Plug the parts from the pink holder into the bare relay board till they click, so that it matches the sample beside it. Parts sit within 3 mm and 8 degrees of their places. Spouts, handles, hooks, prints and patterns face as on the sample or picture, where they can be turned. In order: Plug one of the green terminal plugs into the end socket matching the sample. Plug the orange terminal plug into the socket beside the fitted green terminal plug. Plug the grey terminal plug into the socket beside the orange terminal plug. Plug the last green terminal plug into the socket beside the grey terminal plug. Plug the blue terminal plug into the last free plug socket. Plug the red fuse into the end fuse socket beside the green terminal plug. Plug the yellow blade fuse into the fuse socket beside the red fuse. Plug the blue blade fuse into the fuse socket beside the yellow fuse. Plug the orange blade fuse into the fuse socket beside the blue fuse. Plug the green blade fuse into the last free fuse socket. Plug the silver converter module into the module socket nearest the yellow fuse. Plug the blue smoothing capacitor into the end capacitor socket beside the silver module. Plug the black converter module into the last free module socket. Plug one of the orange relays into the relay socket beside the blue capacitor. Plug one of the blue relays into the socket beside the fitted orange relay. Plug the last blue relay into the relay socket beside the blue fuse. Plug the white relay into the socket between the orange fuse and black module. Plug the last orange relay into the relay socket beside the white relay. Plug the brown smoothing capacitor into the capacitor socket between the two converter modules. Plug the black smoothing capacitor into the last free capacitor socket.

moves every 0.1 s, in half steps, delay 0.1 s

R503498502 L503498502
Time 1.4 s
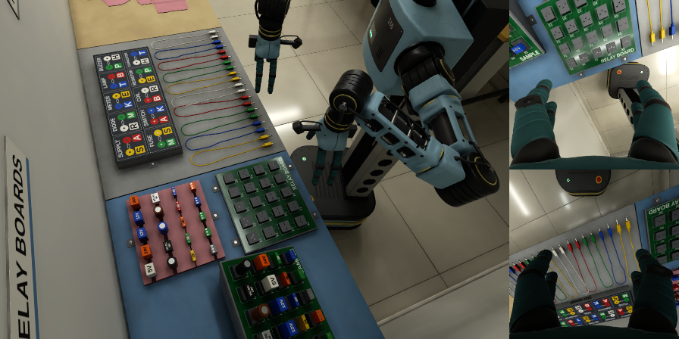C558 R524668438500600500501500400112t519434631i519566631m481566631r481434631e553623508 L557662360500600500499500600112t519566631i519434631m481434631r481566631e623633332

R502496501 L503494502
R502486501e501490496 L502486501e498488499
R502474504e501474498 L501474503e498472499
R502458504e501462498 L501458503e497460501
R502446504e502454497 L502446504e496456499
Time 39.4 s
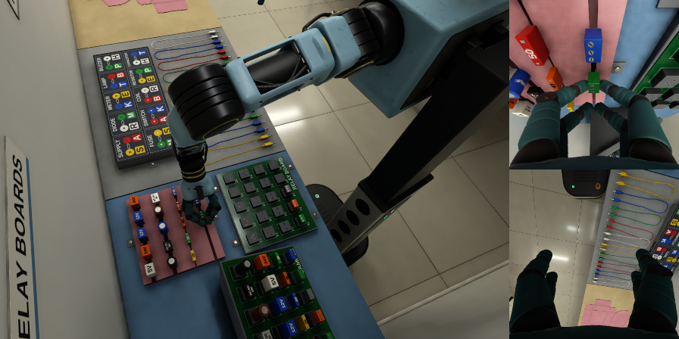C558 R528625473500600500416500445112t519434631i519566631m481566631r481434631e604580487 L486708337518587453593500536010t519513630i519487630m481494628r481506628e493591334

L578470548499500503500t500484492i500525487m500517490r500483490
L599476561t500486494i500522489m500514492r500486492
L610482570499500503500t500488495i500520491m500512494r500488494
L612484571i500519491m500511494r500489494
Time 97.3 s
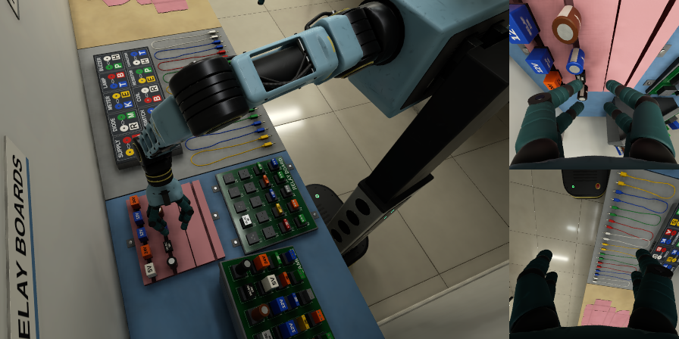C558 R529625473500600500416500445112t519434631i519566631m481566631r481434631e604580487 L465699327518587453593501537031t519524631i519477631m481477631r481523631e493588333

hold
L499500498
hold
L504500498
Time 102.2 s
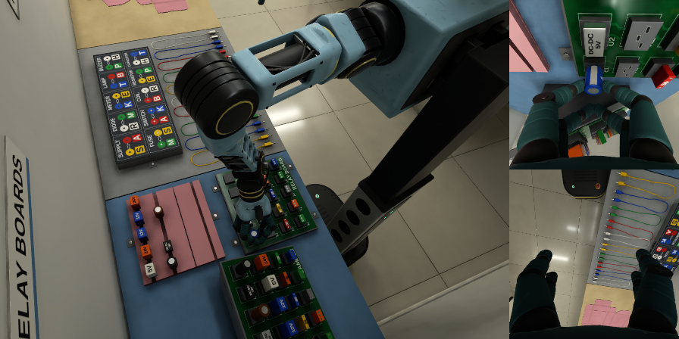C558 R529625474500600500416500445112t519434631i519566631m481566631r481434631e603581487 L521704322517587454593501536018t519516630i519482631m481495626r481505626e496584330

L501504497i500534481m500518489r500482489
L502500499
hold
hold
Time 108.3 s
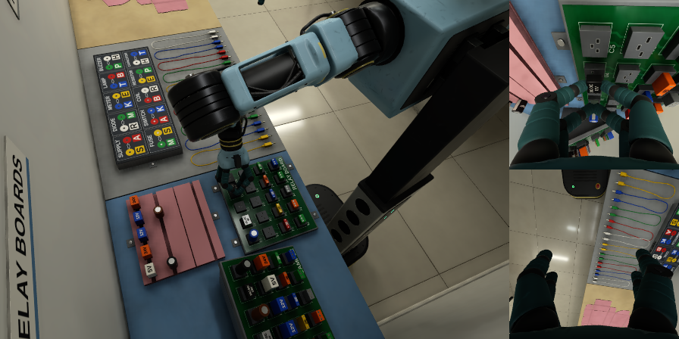C558 R529625473500600500416500445112t519434631i519566631m481566631r481434631e604580487 L507705359515587452593504536013t519514629i519485630m481495627r481504627e491598338

L502500499499500498500
L501502497499502498500i500527486
L502504495t500484493i500526487
L504506494499502498500m500515491r500486492
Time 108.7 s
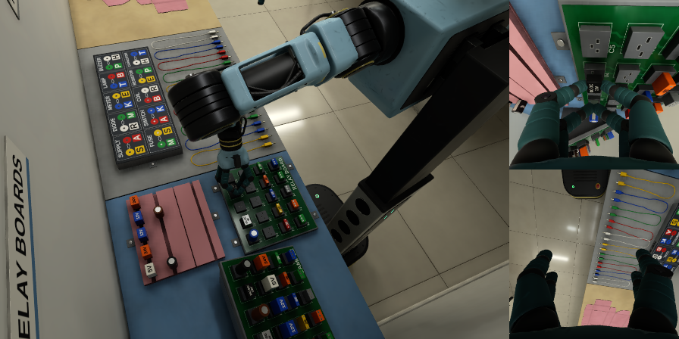C558 R529625473500600500416500445112t519434631i519566631m481566631r481434631e604580487 L507706359515586452593504536014t519515630i519485631m481494628r481505627e491598338

L504508494
L502510495
L502512495
L500516496t500481491i500530483m500519488r500482488
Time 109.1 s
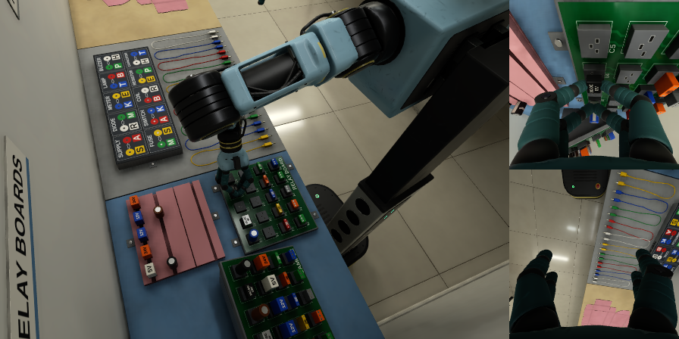C558 R529625474500600500416500445112t519434631i519566631m481566631r481434631e604580487 L507707358516586451594503535014t519515630i519485630m481494627r481505627e491599338

L499520494t500478489i500535478m500524484r500477484
L499522494t500474486i500540473m500528479r500473480
L501518493500500500500t500471483i500543467m500532474r500469474
L499512494t500468479i500546462m500535468r500466469
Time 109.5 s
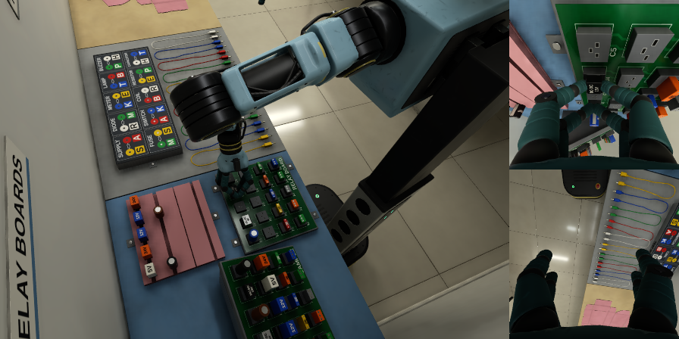C558 R529625474500600500416500445112t519434631i519566631m481566631r481434631e603580487 L507709358516586452594503535013t518514630i519485630m481495627r481505627e491600339

L500504496t501467478i500547459m500536466r500464467
L502498499
hold
L503498501
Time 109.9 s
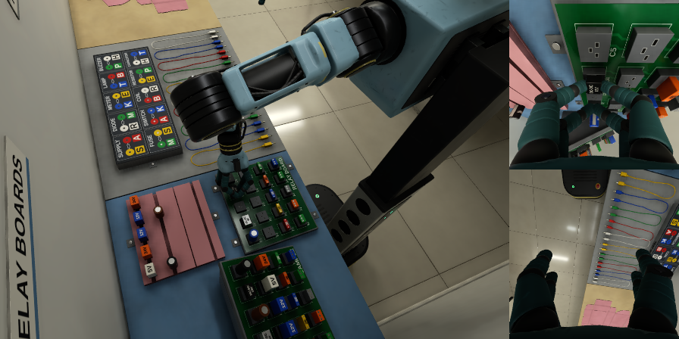C558 R529625474500600500416500445112t519434631i519566631m481566631r481434631e603581487 L507709358516586452594502535013t519514629i519485630m481495627r481504627e491600339

hold
hold
hold
L502498499t500474485i500540472m500530476r500471477
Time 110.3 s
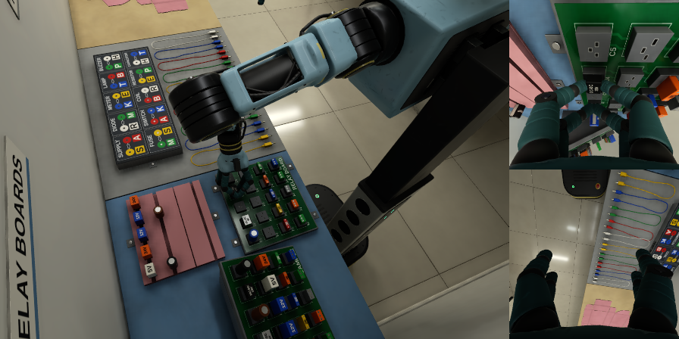C558 R529625473500600500416500445112t519434631i519566631m481566631r481434631e603580487 L507708358516586452594502535013t519514629i519485630m481495627r481504627e491600339

L500494500t500490496i500516494m500511494r500489494
L500480500t500501500i500499500m500499500r500501500
L496466495t500503500i500497500m500497500r500503500
L473458473t500503500i500497500m500497500r500503500
L444464448t500500499i500499500m500501500r500500499
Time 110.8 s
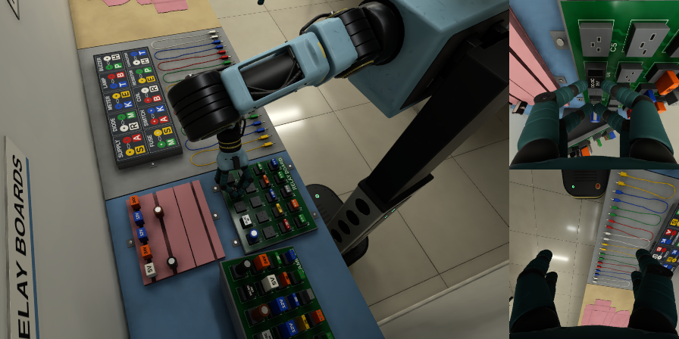C558 R528625473500600500416500445112t519434631i519566631m481566631r481434631e603580487 L507705358516586452594503535017t519517630i519483631m481492628r481507627e491598338

L422474427t500502501i500497500m500491502r500509502
L409482418t500503501i500497500m500489503r500511503
L403486414500500500500i500497500m500489502r500512503
L402488412502500499500t500503501m500493502r500508502
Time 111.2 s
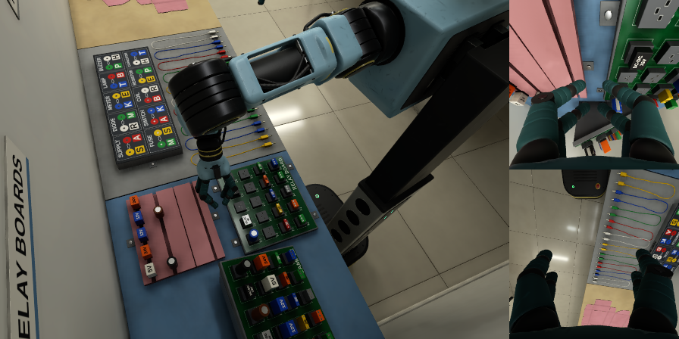C558 R529625473500600500416500445112t519434631i519566631m481566631r481434631e603580487 L493701345516586452594502535023t519519630i519480631m481484630r481515629e493589333

L402490412m500496501e511486484
L402492412i500499500r500503501e507498490
L403494414
L403496414500500500500m500499500
